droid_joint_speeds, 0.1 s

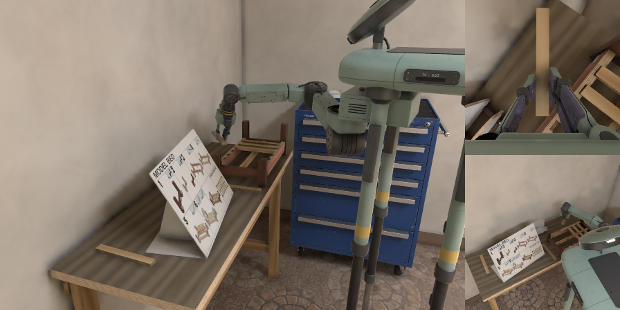R joints 57 103 -91 91 -100 77 77, 860 -158 122, 39 -21 -89, -63 -77 -9, 23. Torso joints 619. Base. Camera -106 1187 660, 52 -77 -36, -83 -55 -2

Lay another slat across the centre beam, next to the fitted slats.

[0.66, -0.06, 0.31, 0.68, 0.23, -0.22, -0.66, 1.00, 0.000, 0.000, 0.000, 0.00]
